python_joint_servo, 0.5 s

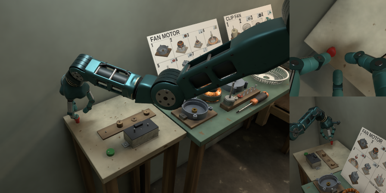R joints -28 44 58 -20 -58 -156, 646 246 65, 13 -2 -99, -99 -11 -13, 29, tips 0 -23 152, 20 11 152, -20 11 152. Torso joints 704. Base. Camera -24 519 606, 61 -55 -57, -68 -74 -1
arm.servo_j([-0.482, 0.767, 1.007, -0.355, -1.016, -2.715])
arm.gripper.move(0.029)
arm.move_thumb(0.000, -0.023, 0.152)
arm.move_index(0.020, 0.011, 0.152)
arm.move_middle(-0.020, 0.011, 0.152)
torso.move(0.704)
base.move(0.000, 0.000, 0.000)

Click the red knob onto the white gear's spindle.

arm.servo_j([-0.482, 0.806, 0.878, -0.371, -0.907, -2.693])
